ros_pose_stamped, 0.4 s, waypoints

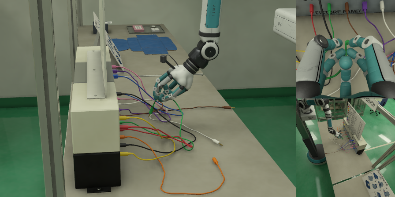R 494 -300 131, 67 -3 -74, -63 -56 -54, 21, tips 0 -24 147, 23 -8 147, 8 5 144, 13 -17 93, -6 -4 143. Base. Camera 728 1259 716, -11 -93 -35, -99 12 0
pose: {position: {x: 0.4941, y: -0.3003, z: 0.1305}, orientation: {x: -0.822, y: 0.442, z: -0.324, w: 0.155}}
gripper: {position: 0.0206}
thumb: {thumb_x: 0.0000, thumb_y: -0.0243, thumb_z: 0.1468}
index: {index_x: 0.0233, index_y: -0.0075, index_z: 0.1472}
middle: {middle_x: 0.0078, middle_y: 0.0050, middle_z: 0.1436}
ring: {ring_x: 0.0128, ring_y: -0.0172, ring_z: 0.0934}
little: {little_x: -0.0056, little_y: -0.0042, little_z: 0.1426}
base: {forward: 0.0000, left: 0.0000, turn_left: 0.000}

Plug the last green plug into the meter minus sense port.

pose: {position: {x: 0.4615, y: -0.2967, z: 0.1046}, orientation: {x: -0.822, y: 0.442, z: -0.323, w: 0.155}}
gripper: {position: 0.0169}
thumb: {thumb_x: 0.0000, thumb_y: -0.0245, thumb_z: 0.1469}
index: {index_x: 0.0234, index_y: -0.0075, index_z: 0.1471}
middle: {middle_x: -0.0019, middle_y: -0.0030, middle_z: 0.1363}
ring: {ring_x: 0.0125, ring_y: -0.0173, ring_z: 0.0937}
little: {little_x: 0.0043, little_y: 0.0015, little_z: 0.1354}
